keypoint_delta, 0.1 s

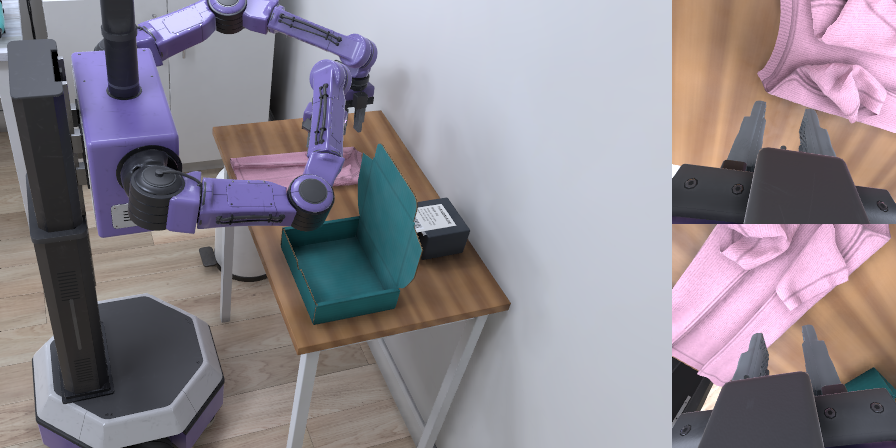R 97 1052 1397, 0 100 0, 97 0 -26, 36. L 175 1075 1550, 4 99 -10, -90 -1 -44, 36. Base. Camera 1151, 9 67 73, 99 -13 0

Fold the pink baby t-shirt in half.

R515502503500500495502500505 L505506507498501502503499490 B500500500
